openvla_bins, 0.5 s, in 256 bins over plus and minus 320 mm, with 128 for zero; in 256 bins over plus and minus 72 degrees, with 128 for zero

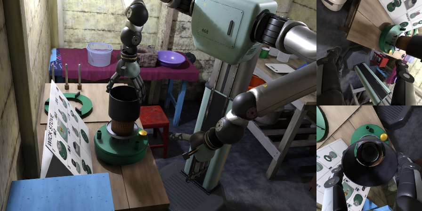R -131 -48 1133, -15 85 51, 95 26 -16, 126, tips 0 -72 146, 23 70 148, 0 73 147, -23 70 148. L 84 170 948, -47 44 76, -45 -86 22, 126, tips 0 76 145, 23 -74 146, 0 -74 147, -23 -74 146. Base. Camera 846, 14 -84 -52

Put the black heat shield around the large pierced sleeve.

125 148 140 128 128 128 227 128 128 128 128 128 128 128 128 128 128 128 128 128 128 128 128 128 128 255 128 128 128 128 128 128 128 128 128 128 128 128 128 128 128
